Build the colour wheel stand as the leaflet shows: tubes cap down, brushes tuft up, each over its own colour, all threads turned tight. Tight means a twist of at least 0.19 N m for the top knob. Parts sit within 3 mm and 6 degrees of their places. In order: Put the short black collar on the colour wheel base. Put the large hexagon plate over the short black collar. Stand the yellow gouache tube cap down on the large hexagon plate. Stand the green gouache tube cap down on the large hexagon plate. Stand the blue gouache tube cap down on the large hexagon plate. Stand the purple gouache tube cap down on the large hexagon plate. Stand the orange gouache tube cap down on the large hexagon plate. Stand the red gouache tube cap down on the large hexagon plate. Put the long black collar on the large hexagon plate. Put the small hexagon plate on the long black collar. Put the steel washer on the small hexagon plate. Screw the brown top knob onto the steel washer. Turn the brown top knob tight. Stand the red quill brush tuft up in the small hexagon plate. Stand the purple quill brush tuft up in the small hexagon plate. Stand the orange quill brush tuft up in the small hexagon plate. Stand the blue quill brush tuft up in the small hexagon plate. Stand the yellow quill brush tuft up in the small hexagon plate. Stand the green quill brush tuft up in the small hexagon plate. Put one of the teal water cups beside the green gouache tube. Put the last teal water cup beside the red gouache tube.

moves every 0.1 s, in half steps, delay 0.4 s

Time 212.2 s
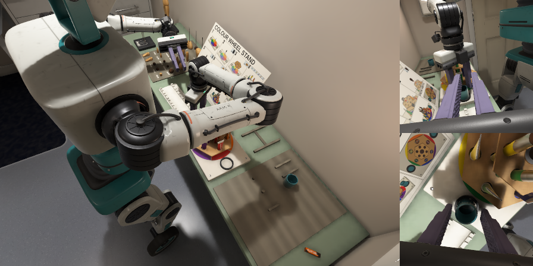C555 R496686403500600501447501415057e536601342 L477649436530520407405500469020e390619471

R567404473497500500505
R573412468
R580428463
R587460456
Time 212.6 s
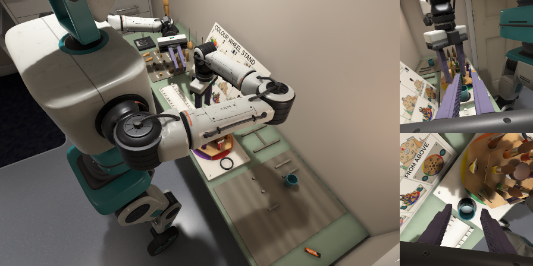C555 R502670401500600501447501415057e540593336 L477649436530520407405500469020e390619471

R595490450
R598518445
R598536437e505516426
R595544430e501514427
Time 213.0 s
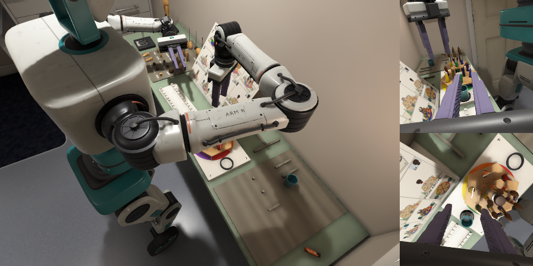C555 R518651394500600500447500415062e543584323 L477649436530520407405500469020e390619471

R591546425
R588546420
R584546415
R578544410
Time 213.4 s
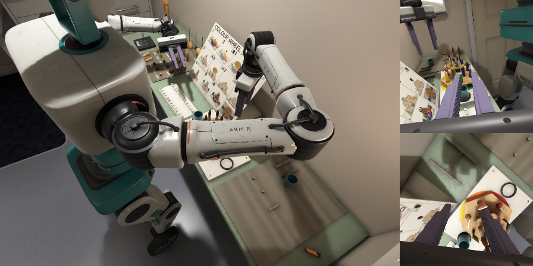C555 R539653381500600500447500415062e545585307 L477649436530520407405500469020e389619471

R574544408
R569544404
R566544404e481508447
R559540409e482504456
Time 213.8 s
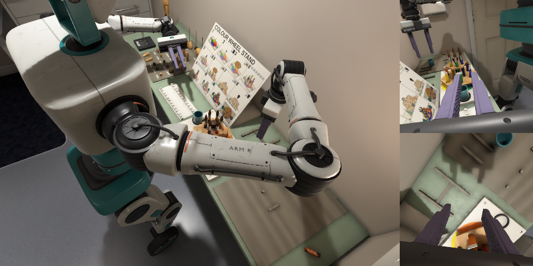C555 R559664364500600500447500415062e544590291 L477649436530521407405500469020e389619471

R549534419e485500464
R536526441e488506477
R524514462e492508486
R510508480e496496491
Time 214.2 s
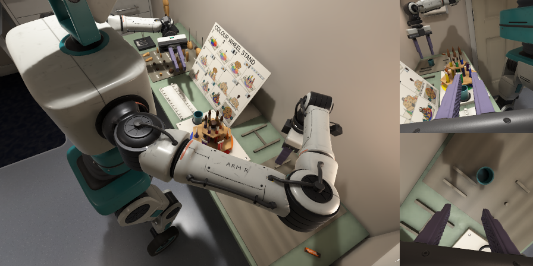C555 R574673343500600500447500415062e540593277 L477649436530520407405500469020e389619471

R504502495e498500497
Re499502498
hold
hold
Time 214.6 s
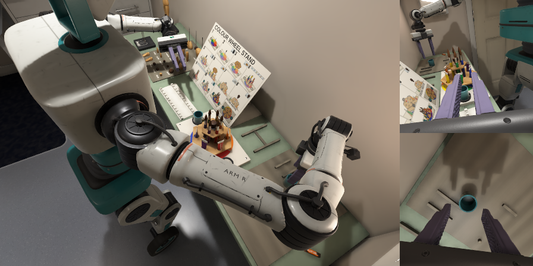C555 R583679329500600500447500415062e538594272 L477649436530521407405500469020e390618471

hold
hold
R500516500
R501532502
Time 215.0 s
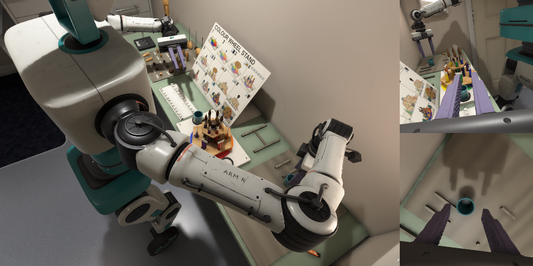C555 R583679328500600500447500415062e538594272 L477649436530521407405500470020e390619471

R501546502
R503550500
R502540499
R500522500502500499468
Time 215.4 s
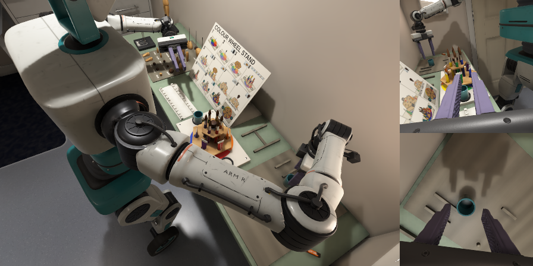C555 R583682328500600500447500415062e538594272 L477649436530521407405500469020e390619471

hold
R500502500
hold
hold
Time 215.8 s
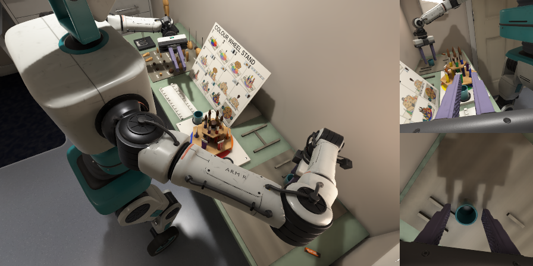C555 R584691328500600500447500415062e539597274 L477649436530521407405500469020e390619471

hold
R500498500
R500490500
R498480501
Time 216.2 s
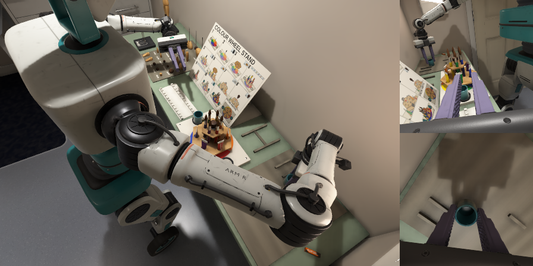C555 R584691328500600500447500415040e538598274 L477649436530521407405500469020e390619471

R490468503
R479460505
R455464513
R431474524
R408486531
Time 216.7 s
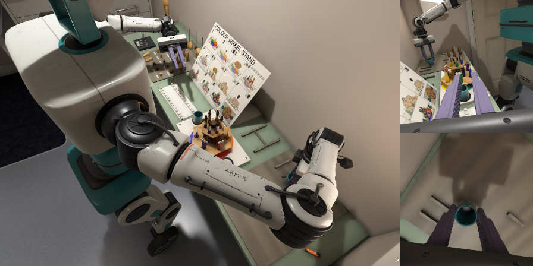C555 R583688329500600500447500415040e538597274 L477649436530521407405500469020e390619471

R393496537e497494492
R384500538500500503500e501496502
R384500538e504502509
R384502538e510504520
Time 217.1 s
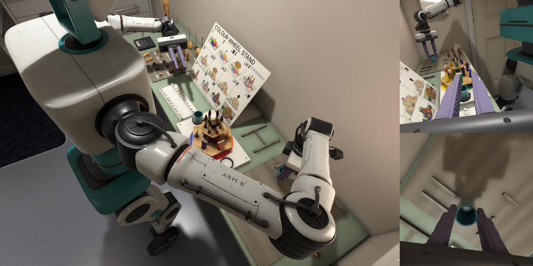C555 R571681333501600500447501415040e536594269 L477649436530520407405500469020e390619471

R387504536
R404506531
R423510524
R452514516
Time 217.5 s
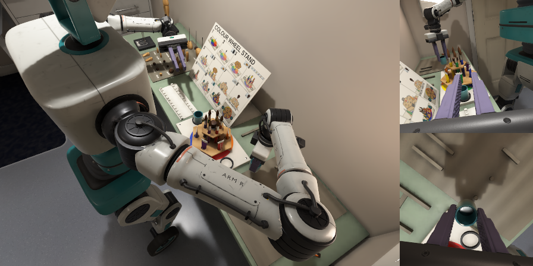C555 R546681341501600500447501415040e536594269 L477649436530520407405500469020e389619471

R476512508
R490508503
hold
hold
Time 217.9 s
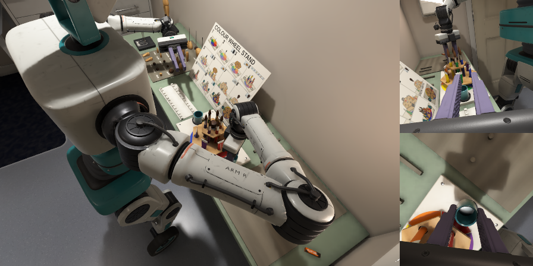C555 R527683347501600500447500415040e539596275 L477649436530520407405500469020e389619471

hold
R500502500
R500508500
R500514500
R500518500
R500516500
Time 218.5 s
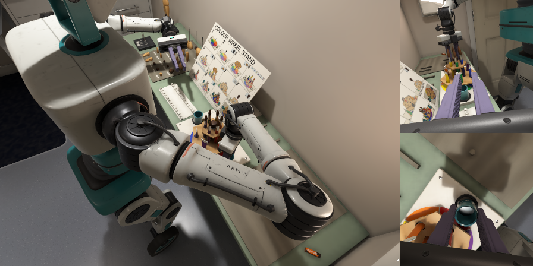C555 R525684348500600500447500415040e540597277 L477649436530521407405500469020e389619471

R500510500
R500504500
hold
hold
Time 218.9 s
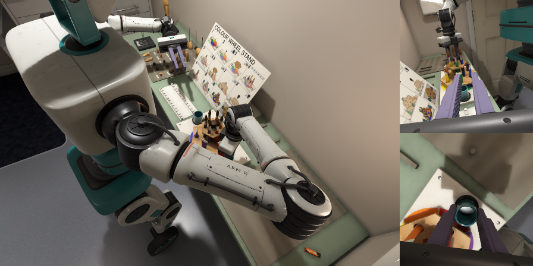C555 R525687348500600500447500415040e540598277 L477649436530521407405500469020e389619471

R500500500500500500517
hold
hold
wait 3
R500494500
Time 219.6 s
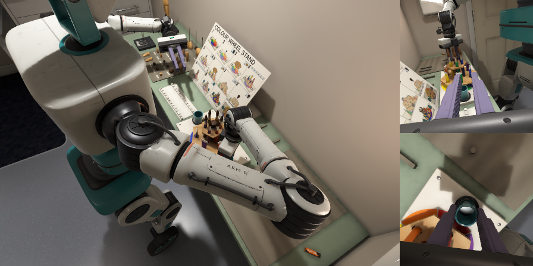C555 R525689348500600500447500415040e540599278 L477649436530521407405500469020e389619471

R500484500
R501468494
R504450485
R505434466
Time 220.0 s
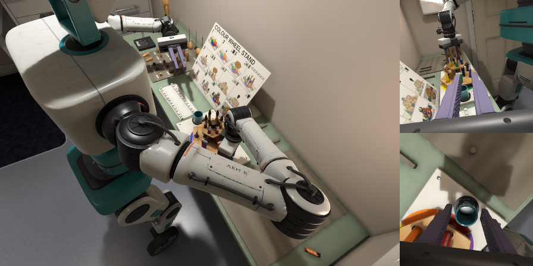C555 R525689348500600500447500415057e540599278 L477649436530521407405500469020e389619471

R510422443
R511420427
R512426419
R510440430
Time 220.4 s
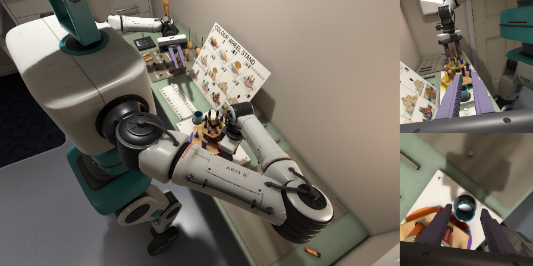C555 R525682346500600500447500415057e539596274 L477649436530520407405500469020e389619471

R508460450
R504478472
R502492489
hold
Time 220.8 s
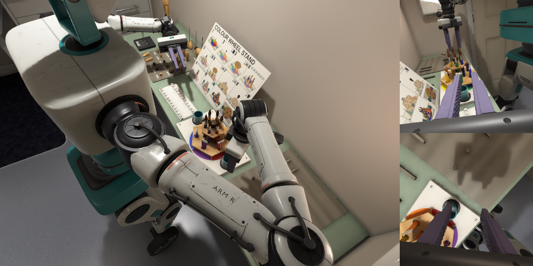C555 R528665332500600501447501415057e528591256 L477649436530520407405500469020e389619471

hold
hold
hold
hold
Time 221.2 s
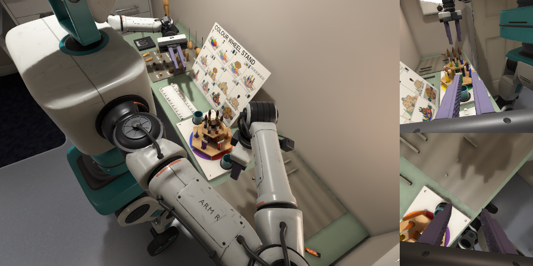C555 R529659325500600501447501415057e521590249 L477649436530520407405500469020e389619471

hold
hold
hold
hold
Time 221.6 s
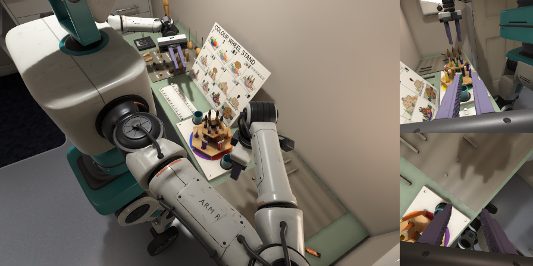C555 R529659325500600500447500415057e522590250 L477649436530521407405500469020e389619471

hold
hold
hold
hold
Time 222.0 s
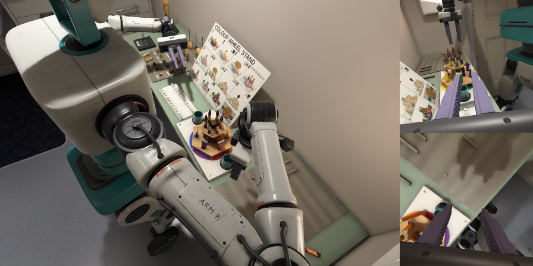C555 R529659325500600500447500415057e522590250 L477649436530521407405500469020e389619471

hold
hold
hold
hold
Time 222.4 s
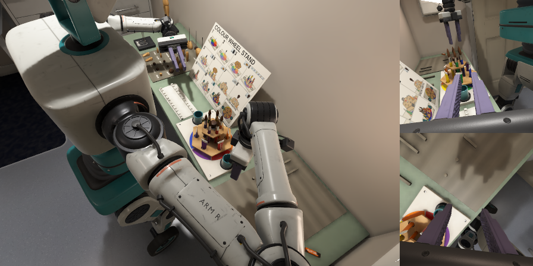C555 R529659325500600500447500415057e522590250 L477649436530521407405500469020e389619471

done
